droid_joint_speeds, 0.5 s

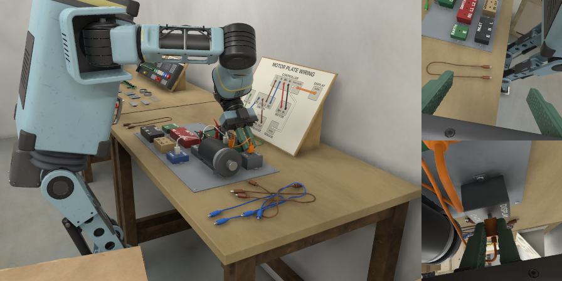R joints 108 28 -125 99 -107 100 -14, 443 -300 70, 0 -72 -70, 100 0 0, 16. L joints -18 53 61 131 124 -107 121, 209 377 259, 1 -69 -72, -100 -1 1, 100. Torso joints 479. Base. Camera -190 -1262 518, 43 83 -35, 89 -46 0

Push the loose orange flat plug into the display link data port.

[-0.05, -0.02, -0.01, -0.04, -0.03, -0.03, 0.01, 1.00, 0.00, 0.00, 0.00, 0.00, 0.00, 0.00, 0.00, 0.09, 0.000, 0.000, 0.000, 0.000]
